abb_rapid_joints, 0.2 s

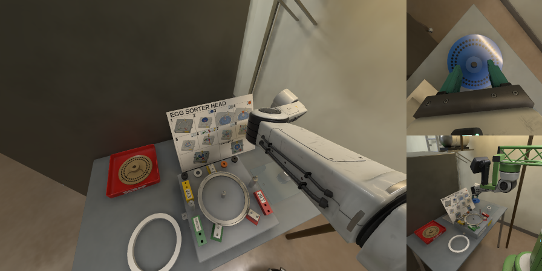R joints 16 67 98 65 123 59 -46, 821 -495 879, 23 -24 -94, -71 -70 0, 59. Torso joints 525. Base. Camera 509 154 1444, 57 -35 -75, -52 -85 0
MoveAbsJ [16.5,67.2,97.8,64.7,122.5,59.1,-46.0], vmax, fine, tool0;
g_MoveTo 59.1;
Set_torso [525.1];
Set_base [0.0,0.0,0.0];

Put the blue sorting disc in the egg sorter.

MoveAbsJ [17.5,66.4,98.0,62.4,123.1,57.3,-45.5], vmax, fine, tool0;
